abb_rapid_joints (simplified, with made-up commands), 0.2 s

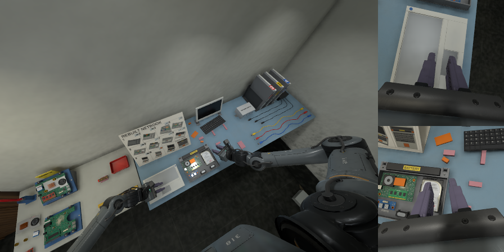R joints 16 69 -82 108 19 -24 -118, 363 -307 137, 64 21 -74, 31 -95 0, 31. L joints 23 44 -70 88 -37 -3 -165, 322 116 75, 0 -63 -78, -100 0 0, 24. Torso joints 654. Base. Camera 217 -29 967, 41 -21 -89, -45 -89 0
T_ROB_R: MoveAbsJ [15.5,68.9,-82.4,108.2,18.9,-24.4,-118.4], v10, fine, tool0;
T_ROB_R: g_MoveTo 30.9;
T_ROB_L: MoveAbsJ [22.7,43.9,-70.1,87.8,-37.3,-3.1,-165.1], v10, fine, tool0;
T_ROB_L: g_MoveTo 23.5;
Set_torso [653.6];
Set_base [0.0,0.0,0.0];

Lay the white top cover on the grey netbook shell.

T_ROB_R: MoveAbsJ [15.5,68.9,-82.4,108.2,18.8,-24.3,-118.4], v10, fine, tool0;
T_ROB_L: MoveAbsJ [22.6,41.5,-70.9,84.6,-36.3,-2.8,-166.3], v80, fine, tool0;
Set_base [-0.1,0.0,0.0];
